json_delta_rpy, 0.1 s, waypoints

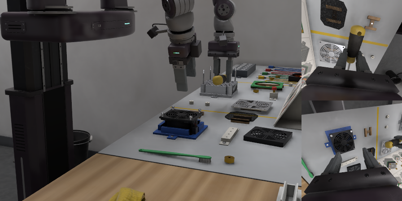R 398 -57 972, -1 38 -93, 0 93 38, 66. L 437 211 934, 1 -1 -100, -100 0 -1, 29. Base. Camera 731 -1068 1163, -39 89 -23, 92 40 0

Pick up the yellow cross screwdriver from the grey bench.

{"right": {"position": {"x": -14.7, "y": 16.9, "z": 25.6}, "rotation": {"roll": 13.0, "pitch": 0.3, "yaw": -0.1}}, "left": {"position": {"x": -20.5, "y": -55.8, "z": 0.9}, "rotation": {"roll": -9.7, "pitch": 0.1, "yaw": 0.0}, "grip": 0.00}, "base": {"forward": 0.0, "left": -0.1, "turn_left": 0.0}}
